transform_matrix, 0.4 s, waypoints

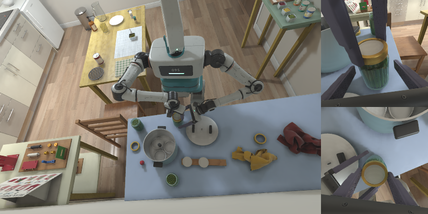R 331 0 125, 0 0 -100, -37 -93 0, 72. L 330 4 57, 26 -83 -49, -95 -30 0, 108. Base. Camera 784 147 1161, -44 -23 -87, -15 97 -19
right matrix: 0.930 -0.367 -0.003 0.331 -0.367 -0.930 0.004 0.000 -0.005 -0.003 -1.000 0.125; gripper: 0.072
left matrix: 0.150 -0.954 0.258 0.330 -0.465 -0.298 -0.833 0.004 0.872 0.005 -0.489 0.057; gripper: 0.108
base: 0.000 0.000 0.000

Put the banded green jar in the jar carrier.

right matrix: 0.930 -0.368 -0.008 0.340 -0.368 -0.930 0.003 -0.003 -0.008 0.000 -1.000 0.169; gripper: 0.062
left matrix: 0.163 -0.946 0.281 0.332 -0.462 -0.325 -0.825 0.050 0.872 0.004 -0.490 0.083; gripper: 0.083
